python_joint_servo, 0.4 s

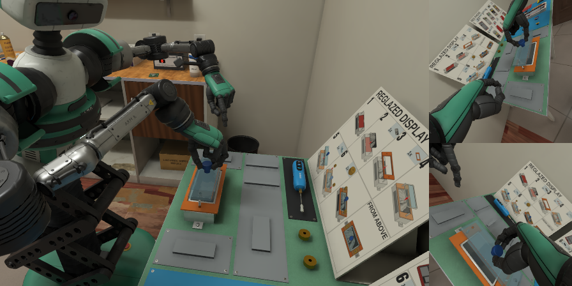R joints 95 50 -77 125 58 -77 58, 494 -75 106, 0 0 -100, 95 31 0, 19, tips 15 28 124, 24 63 125, 6 62 125, -10 43 56, -22 42 51. L joints 90 73 -69 122 89 -62 3, 482 185 120, 0 1 -100, -70 72 0, 0, tips 33 -78 95, 29 -110 121, 5 -40 64, -10 -38 59, -22 -38 54. Torso joints 169. Base. Camera 595 -656 513, -12 85 -51, 99 15 1
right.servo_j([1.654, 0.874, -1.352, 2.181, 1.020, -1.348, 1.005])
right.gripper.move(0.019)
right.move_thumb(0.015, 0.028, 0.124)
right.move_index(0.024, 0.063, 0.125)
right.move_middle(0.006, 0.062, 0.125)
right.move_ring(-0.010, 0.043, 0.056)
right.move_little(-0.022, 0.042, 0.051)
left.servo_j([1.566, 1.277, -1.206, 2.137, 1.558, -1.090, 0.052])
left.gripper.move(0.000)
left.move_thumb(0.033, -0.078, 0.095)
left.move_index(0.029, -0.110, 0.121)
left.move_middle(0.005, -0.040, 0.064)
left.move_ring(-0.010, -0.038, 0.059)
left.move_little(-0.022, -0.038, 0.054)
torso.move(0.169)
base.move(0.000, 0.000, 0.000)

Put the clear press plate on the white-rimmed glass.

right.servo_j([1.638, 0.866, -1.362, 2.189, 0.996, -1.345, 1.022])
right.gripper.move(0.005)
right.move_thumb(0.016, 0.043, 0.120)
right.move_index(0.023, 0.055, 0.123)
right.move_middle(0.006, 0.056, 0.122)
right.move_little(-0.021, 0.042, 0.051)
left.move_thumb(0.033, -0.079, 0.094)
left.move_little(-0.022, -0.038, 0.055)
